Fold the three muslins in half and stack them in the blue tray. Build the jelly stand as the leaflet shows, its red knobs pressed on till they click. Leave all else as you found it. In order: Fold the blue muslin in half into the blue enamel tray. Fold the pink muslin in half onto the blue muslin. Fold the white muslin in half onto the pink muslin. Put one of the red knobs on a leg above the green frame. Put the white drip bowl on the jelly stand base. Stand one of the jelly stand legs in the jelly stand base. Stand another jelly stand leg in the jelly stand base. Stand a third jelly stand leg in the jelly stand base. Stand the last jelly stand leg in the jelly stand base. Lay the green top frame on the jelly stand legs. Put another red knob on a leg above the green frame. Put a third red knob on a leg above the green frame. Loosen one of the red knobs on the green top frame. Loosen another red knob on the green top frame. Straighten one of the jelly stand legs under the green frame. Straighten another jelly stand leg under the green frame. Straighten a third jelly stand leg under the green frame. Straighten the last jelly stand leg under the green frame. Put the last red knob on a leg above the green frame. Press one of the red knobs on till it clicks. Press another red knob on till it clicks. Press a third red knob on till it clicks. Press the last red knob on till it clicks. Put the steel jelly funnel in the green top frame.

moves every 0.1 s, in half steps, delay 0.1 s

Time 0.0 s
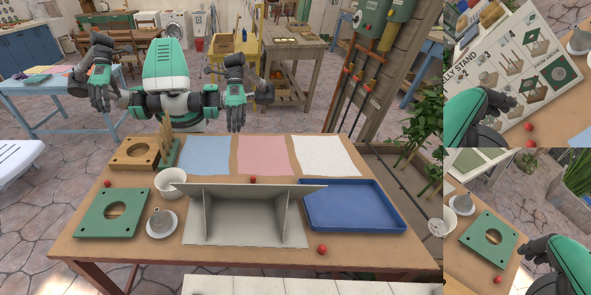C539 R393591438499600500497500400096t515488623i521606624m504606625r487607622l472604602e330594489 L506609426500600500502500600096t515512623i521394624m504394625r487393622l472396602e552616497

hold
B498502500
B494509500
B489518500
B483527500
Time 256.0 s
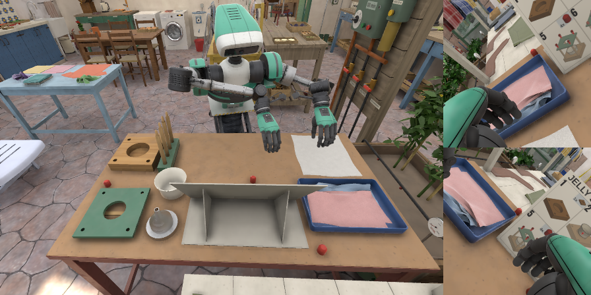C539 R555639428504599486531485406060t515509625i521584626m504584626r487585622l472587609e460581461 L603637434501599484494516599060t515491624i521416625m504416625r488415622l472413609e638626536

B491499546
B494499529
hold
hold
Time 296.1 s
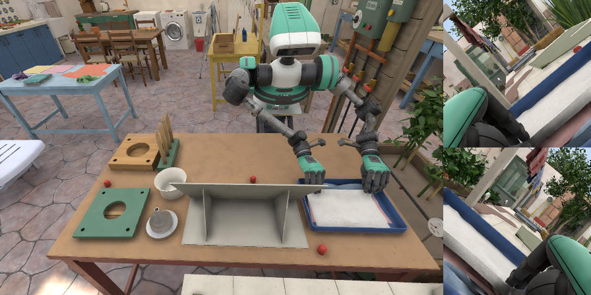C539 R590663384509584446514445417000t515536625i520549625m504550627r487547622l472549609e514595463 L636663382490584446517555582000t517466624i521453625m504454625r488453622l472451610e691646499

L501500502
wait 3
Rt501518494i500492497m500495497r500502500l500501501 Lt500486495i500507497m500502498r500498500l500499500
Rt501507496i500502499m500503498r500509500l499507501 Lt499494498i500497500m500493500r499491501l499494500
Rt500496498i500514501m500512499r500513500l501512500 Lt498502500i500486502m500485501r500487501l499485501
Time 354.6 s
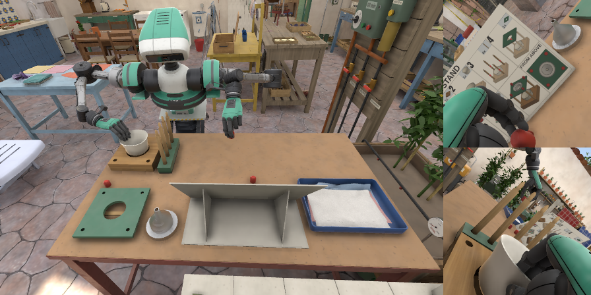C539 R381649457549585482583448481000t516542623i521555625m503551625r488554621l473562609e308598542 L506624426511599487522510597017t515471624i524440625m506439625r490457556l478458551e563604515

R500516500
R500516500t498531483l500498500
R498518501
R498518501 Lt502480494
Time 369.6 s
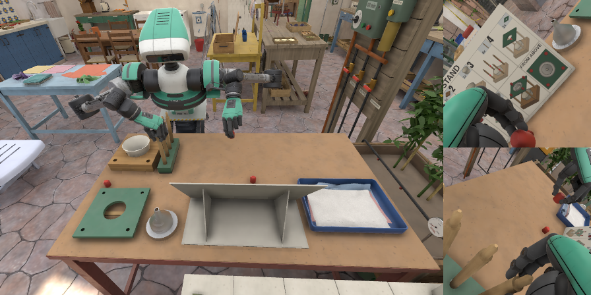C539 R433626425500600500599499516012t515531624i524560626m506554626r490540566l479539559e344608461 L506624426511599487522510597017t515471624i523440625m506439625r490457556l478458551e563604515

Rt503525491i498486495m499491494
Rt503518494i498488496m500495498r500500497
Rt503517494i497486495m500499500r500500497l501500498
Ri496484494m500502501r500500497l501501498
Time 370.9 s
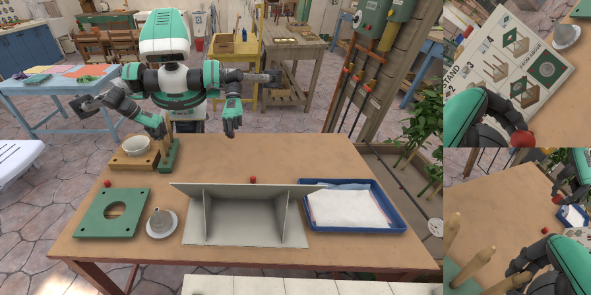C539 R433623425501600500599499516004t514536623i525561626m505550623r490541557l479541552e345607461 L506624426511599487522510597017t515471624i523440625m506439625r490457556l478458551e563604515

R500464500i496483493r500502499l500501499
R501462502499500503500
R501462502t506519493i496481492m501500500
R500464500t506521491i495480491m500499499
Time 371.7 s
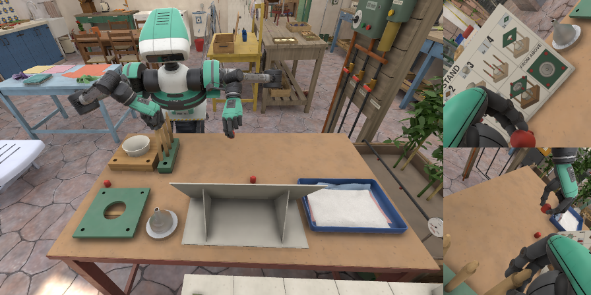C539 R433611425499600500599501516002t513538623i527560626m506550623r490543556l478542551e348601459 L506624426511599487522510597017t515472624i524441625m506439625r490457556l478458551e563604515

hold
Rt509520491i491478490m500493495
R494500502501500497500t510515494i489482492m500495496
R485500499t505513496i490491497m500497498
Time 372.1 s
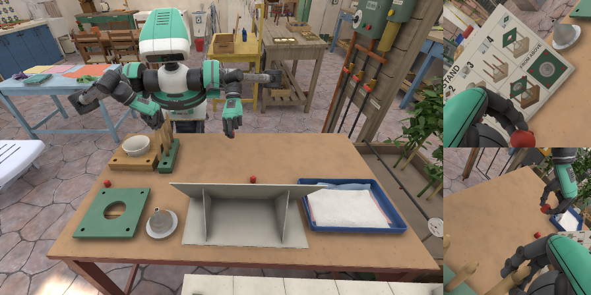C539 R433611425500600500599500516000t512540622i532557625m506550623r490543556l478542551e348601459 L506624426511599487522510597017t515472624i524441625m506439625r490457556l478458551e563604515

R470498499503500497500t505511496i492491497m499499499
R457498499505500496500t503510497
R449500500506500493500t502509497i497487496m500501500e463508521
R447502501506500493500t502508497i497488496
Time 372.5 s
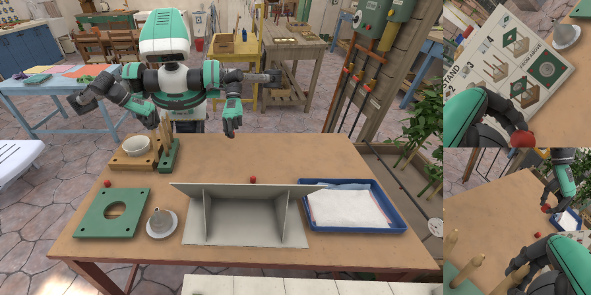C539 R426611425503600502599497516002t513539622i526563627m505549622r490543556l478542551e342603462 L506624426511599487522510597017t515472624i524441625m506439625r490457556l478458551e563604515

R448502503507500495500t502507498m500501501
R448508505507500495500t501507498i497489497
R453510507505500496500t501507498
R464510505503500497500t501507498
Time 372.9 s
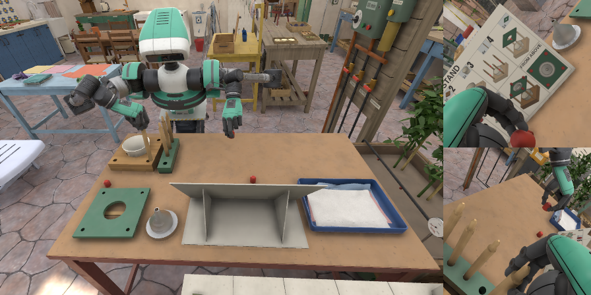C539 R416613426507600506598492516003t512538623i526562627m505549622r490543556l478542551e335606467 L506624426511599487522510597017t515472624i524441625m506439625r490457556l478458551e563604515

R478506504
R491502504t500507498
hold
Rt500506498
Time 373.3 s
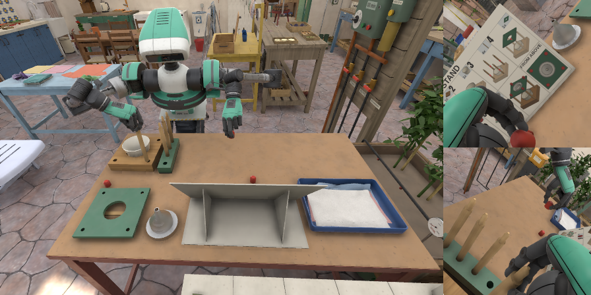C539 R412614427508599507598491516003t511538623i526562627m505549622r490543556l478542551e333607469 L506624426511599487522510597017t515472624i524441625m506439625r490457556l478458551e563604515

hold
hold
R498500501503500501500
R498504501504500500500t499506498m500502501 Lt503479494
R498506501506500500500
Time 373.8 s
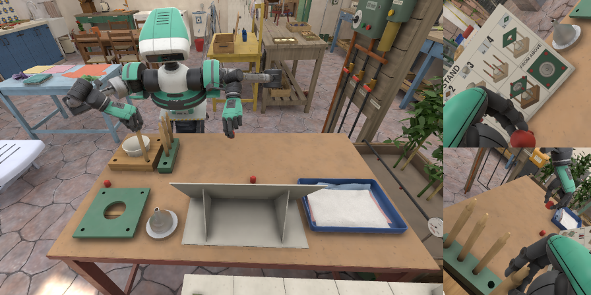C539 R412614427507599508598492516003t511538623i526562627m505549622r490543556l478542551e333607468 L506624426511599487522510597017t515472624i524441625m506439625r490457556l478458551e563604515

R496508501508500499500
R496508501508500499500
R496506501
R498502501502500499500
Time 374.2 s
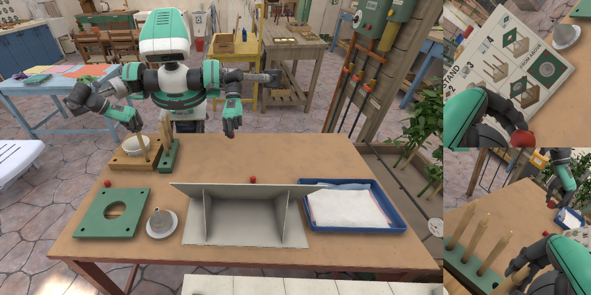C539 R411616427508599514598490515002t510538623i526562627m505549622r490543556l478542551e333608468 L506624426511599487522510597017t516471625i524440625m506439625r490457556l478458551e563604515

hold
hold
R502500499
R502504499
R500506500
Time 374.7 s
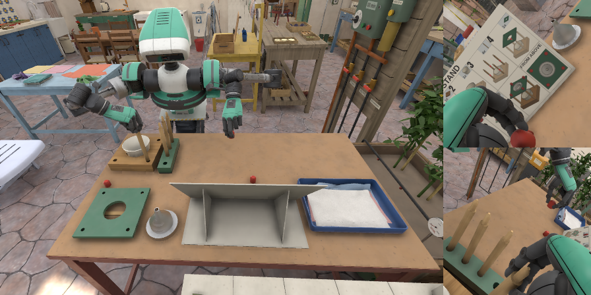C539 R411616427508599514598490515002t510538623i526562627m505549622r490543556l478542551e334609468 L506624426511599487522510597017t516471625i524440625m506439625r490457556l478458551e563604515

R501506502
R501506502
R500506500
R500508500
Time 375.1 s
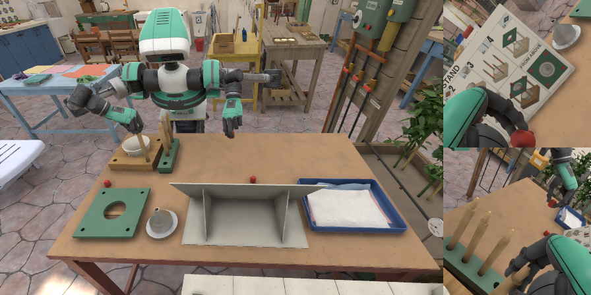C539 R411617427508599514598490515002t510538623i526562627m505549622r490543556l478542551e333609468 L506624426511599487522510597017t516471625i524440625m506439625r490457556l478458551e563604515

R500512500
R498518501
R498522501t501508498i497489497m501498500
R498520501t506507498i498494498
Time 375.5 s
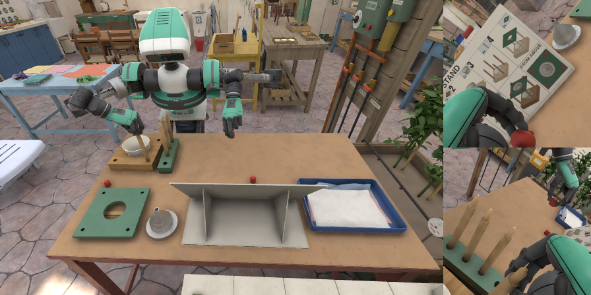C539 R411620427508599514598490515000t510541622i523553624m505552624r490543556l478542551e333611469 L506624426511599487522510597017t516471625i524440625m506439625r490457556l478458551e563604515

R501518502e493502505
R501516502t504506498i500498499
R500512500t503506498i500498500m499496498
hold
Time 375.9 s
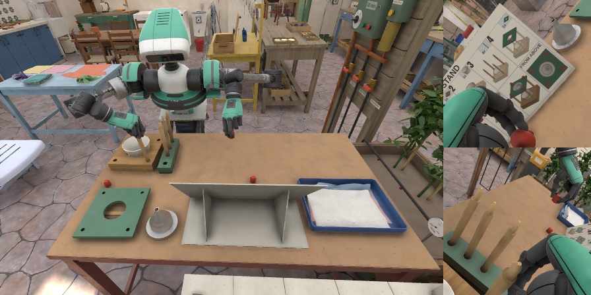C539 R411624427508599514598490515000t514542622i523550623m507552624r490543556l478542551e332612470 L506624426511599487522510597017t516471625i524440625m506439625r490457556l478458551e563604515

Rt501498502i501505502m500499501r500497510l501497509
hold
Rt501500502
Rt501503501i500502500r500500503
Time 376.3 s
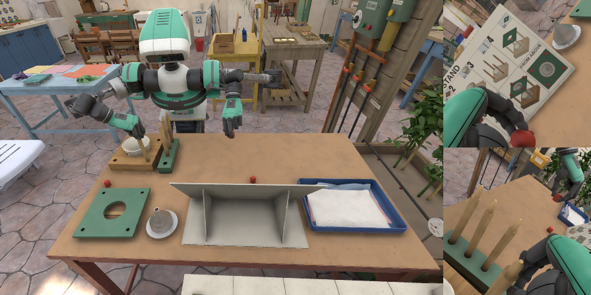C539 R411624427508599514598490515000t514540624i524554625m507551625r490540563l479539557e332612470 L506624426511599487522510597017t516471625i524440625m506439625r490457556l478458551e563604515

R500500500t501501499i500498499m500498499r500500501
Rt501507498i499494499m499496498r500500499l500500499
Rt501511496i499493498m499493497r500500497l500500497
Ri499496499m499493497r500500498l501500498
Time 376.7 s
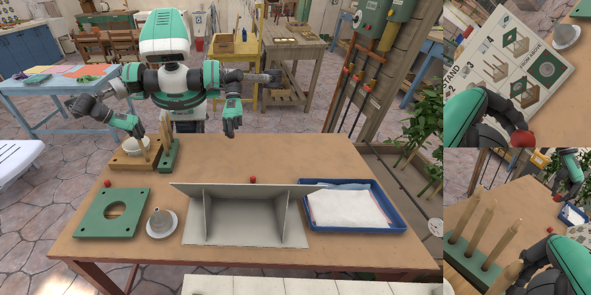C539 R411624427508599514598490515000t515542624i523552625m506551625r490540565l479539559e332612470 L506624426511599487522510597017t516471625i524440625m506439625r490457556l478458551e563604515

Rt500499500i500508502m499494494r500500499
Rt499479504i498527504m498486477 Lt501479493
Rt499465503i497540502m499489461r500500501l500500501
Rt498458500i495537499m500498460r500500502
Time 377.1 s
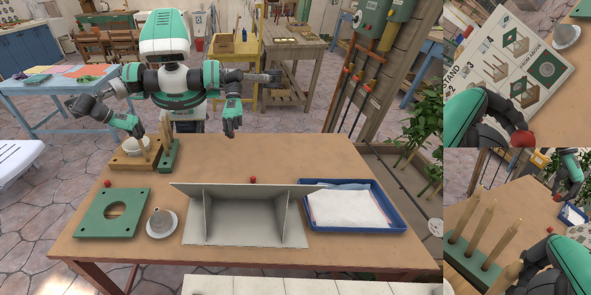C539 R411624427508599514598490515001t516537625i523562627m505544617r490540564l479539557e332612470 L506624426511599487522510597017t515471625i524440625m506439625r490457556l478458551e563604515

Rt501469497i496527495m501505476l500500502
Rt501477496i495515496m501504491
Rm501502497r500500501l500500501
Rm501502497
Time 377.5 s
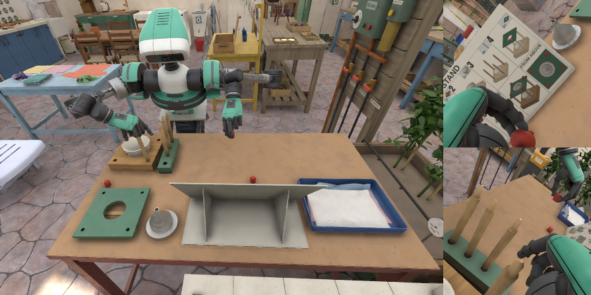C539 R411624427508599514598490515067t515492624i517605624m506542577r490540566l479539559e332612470 L506624426511599487522510597017t515471624i524440625m506439625r490457556l478458551e563604515

hold
R500498500t500508501i500496501
R500494500t500514501i500491501
R499490503497500499500t499515501i499488501
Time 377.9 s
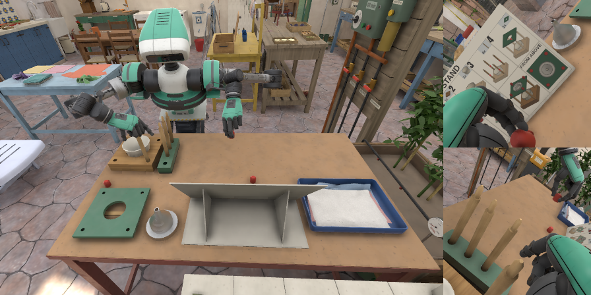C539 R411624427508599514598490515061t515496624i516600625m506544574r490540566l479539559e332612470 L506624426511599487522510597017t515471624i524440625m506439625r490457556l478458551e563604515

R499484503496500500500t499512500i499487500
R497480503494500500500t500513500i500487500
R497478503494500500500t500514500i500487500
R497480503491500499500t500513500i500487500
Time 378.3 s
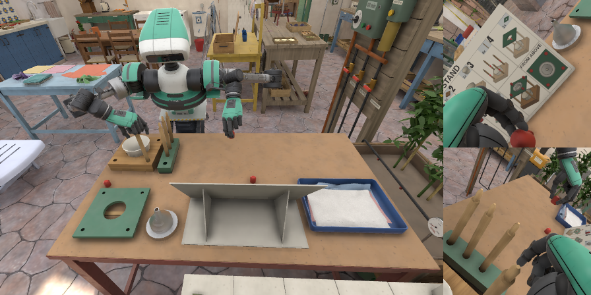C539 R411621428508599510598490515036t515513624i515583625m506544574r490540566l479539559e331610470 L506624426511599487522510597017t515471624i524440625m506439625r490457556l478458551e563604515

R495484504491500499500t500510500i500487500
R496488506493502498500t500501500i500497500
R496490506494502500500t500497500i500500501
R497492508494500500500t500502500i500497500
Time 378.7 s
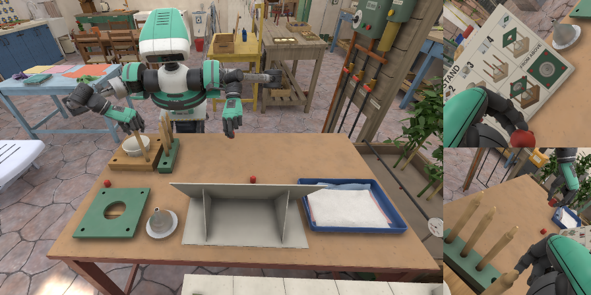C539 R410618428509600504598491515025t515519625i515575626m506544574r490540566l479539559e330609472 L506624426511599487522510597017t515471624i524440625m506439625r490457556l478458551e563604515

R495492508491500499500
R495494510491500499500t500501500i500498500
R494494511491500499500t500502500i500498500
R495496510493500498500t501506499i501493499m500500499r500500499l500500499
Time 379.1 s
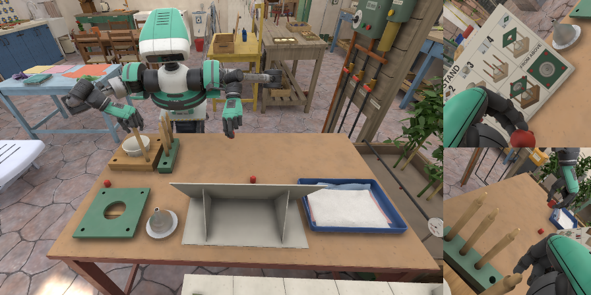C539 R409617430509600498598491516021t515521625i515572626m506544574r490540566l479539559e327609474 L506624426511599487522510597017t515471624i524440625m506439625r490457556l478458551e563604515

R497498508493500498500t500502500i500498500m499500500r499500500l500500501
R499500509494500500500i500501500r499500500l500500501
R499500509494500500500i499503500m500500501
R498500507494500500500
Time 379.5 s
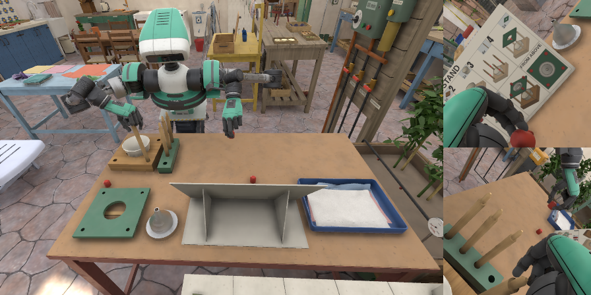C539 R409617432509599494598492516018t515524624i516570625m506543574r489540566l479539560e325609476 L506624426511599487522510597017t515471624i524440625m506439625r490457556l478458551e563604515

R498500505r501500500
R500502504497500499500 Lt503479493i498509497
Rl500500499
R500500500
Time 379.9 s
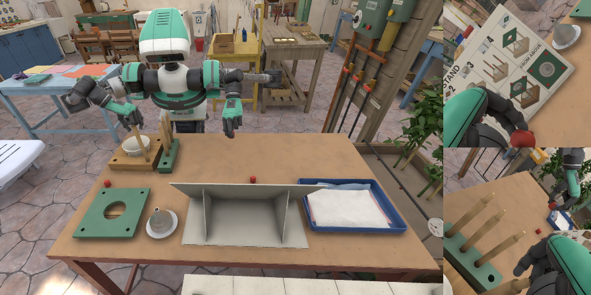C539 R409617432510599491598492516019t515523625i515570625m506543574r490540566l479539560e324610477 L506624426511599487522510597017t516471624i523440625m506439625r490457556l478458551e563604515

hold
hold
Rt500502500i500499500
Rt500506500i500496500
hold
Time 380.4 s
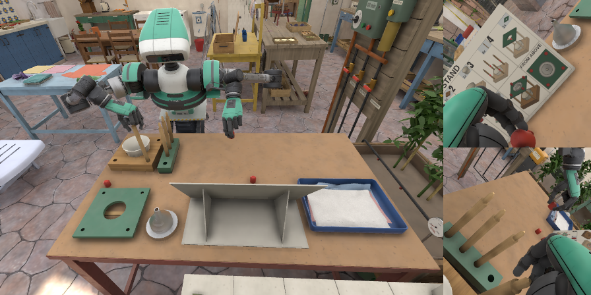C539 R409617432510599491598492516016t515525625i515569625m506543574r490540566l478539559e324610477 L506624426511599487522510597017t516471624i523440625m506439625r490457556l478458551e563604515

Rt500505500i500496500
Rt500505500i500496500
Rt500500499i500496500
Ri500496500
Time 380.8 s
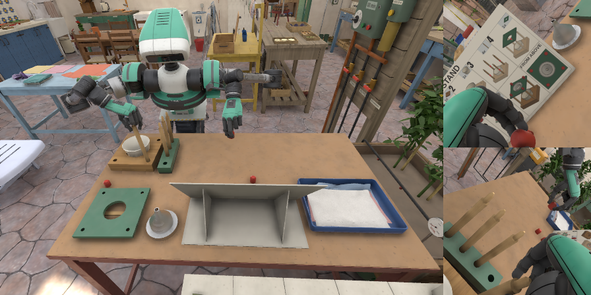C539 R409617432510599491598492516009t515530625i515564625m506543574r490540566l478539559e324610477 L506624426511599487522510597017t516471624i523440625m506439625r490457556l478458551e563604515

Rt500498500i500496500
Ri500495500
Ri501495500
Rt500501500i500498500
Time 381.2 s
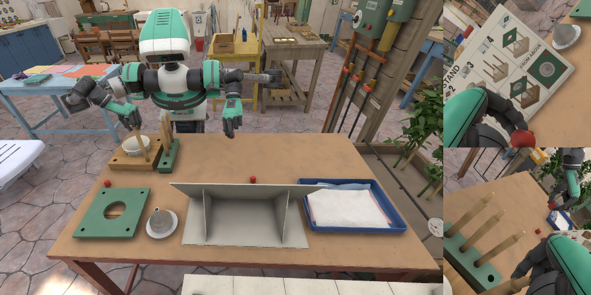C539 R409617432510599491598492516008t515528625i516559626m506543574r490540566l478539559e324610477 L506624426511599487522510597017t516471624i523440625m506439625r490457556l478458551e563604515

Rt501506499i501496499m500500499r500500499
Rt501509498i501493497m500500497r500500497l501501498
Rt501507498i501495498
Rt500507498i501493498m500500497r500500497l501500497
Rm500500497r500500497l500500498 Lt501479493m500509497
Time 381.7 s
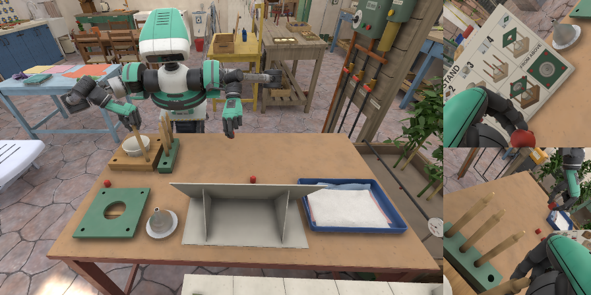C539 R409617432510599491598492516006t515530624i516558625m506544571r490540563l479540557e324610477 L506624426511599487522510597017t516471624i523440625m506439625r490457556l478458551e563604515

Rt500507499m500500497r500500497l500500498
Rt500508499m500500497r500500497l500500498
Rm500500497l500501498
Rt501509498i501492498m500500497r500501498l500501498
